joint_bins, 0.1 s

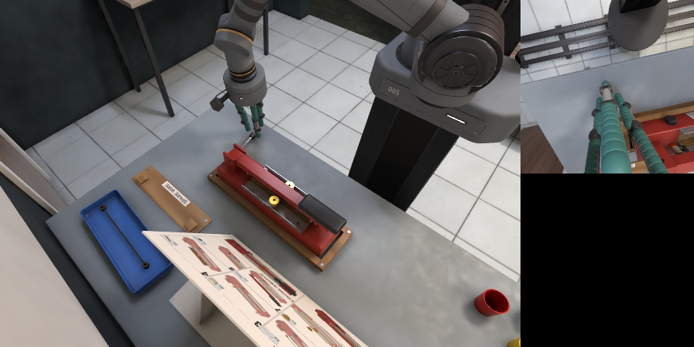R joints -22 95 57 95 -24 37 79, 281 -323 36, -14 1 -99, -51 86 8, 31. Torso joints 793. Base. Camera 724 129 665, -42 -42 -80, -68 74 -3

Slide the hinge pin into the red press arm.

128 128 130 127 128 126 129 62 128 128 128 128
